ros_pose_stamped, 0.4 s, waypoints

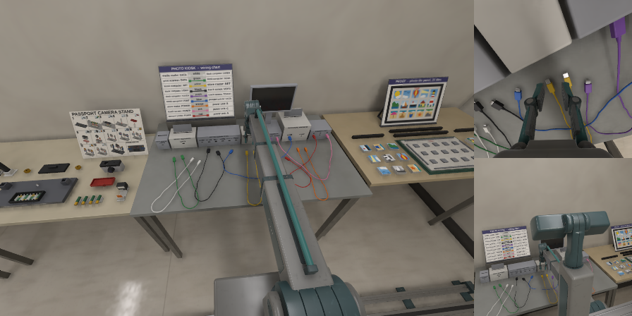R 843 8 929, 3 -2 -100, -41 -91 0, 31. Base. Camera 34 162 1659, 68 -7 -73, -10 -100 0
pose: {position: {x: 0.8427, y: 0.0078, z: 0.9293}, orientation: {x: 0.978, y: -0.208, z: 0.017, w: 0.006}}
gripper: {position: 0.0312}
base: {forward: 0.0000, left: 0.0000, turn_left: 0.000}

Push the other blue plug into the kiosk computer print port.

pose: {position: {x: 0.8335, y: 0.1245, z: 0.9231}, orientation: {x: 0.956, y: -0.294, z: 0.017, w: 0.004}}
base: {forward: 0.0000, left: -0.0002, turn_left: 0.000}
